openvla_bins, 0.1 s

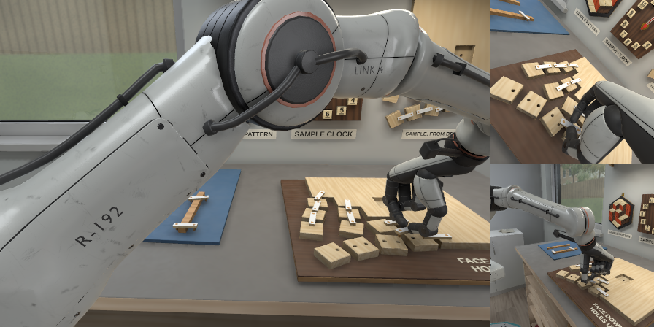R 340 139 627, 4 97 25, -24 -23 94, 0, tips 24 51 155, 26 80 157, 9 64 89, -14 61 79, -31 59 72. Base. Camera 389, -1 -95 -32

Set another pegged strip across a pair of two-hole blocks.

128 128 128 128 128 128 0 128 128 128 128 128 128 128 128 128 128 128 128 128 128 128 128 128 128
